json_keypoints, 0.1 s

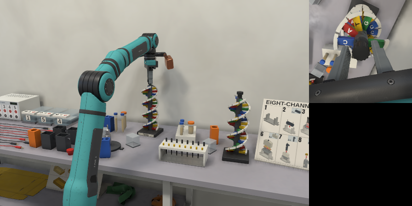R 761 163 316, -1 0 -100, 68 73 0, 37. Base. Camera -494 -777 590, 78 57 -25, 58 -81 -1
{"arm": {"points": [762.1, 162.8, 436.3, 742.0, 141.9, 316.4, 780.9, 183.5, 316.2]}, "base": [0.0, 0.0, 0.000]}

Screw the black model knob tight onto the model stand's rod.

{"arm": {"points": [761.3, 163.2, 437.0, 756.1, 135.6, 316.9, 766.0, 191.6, 317.1]}, "base": [0.1, 0.1, 0.000]}
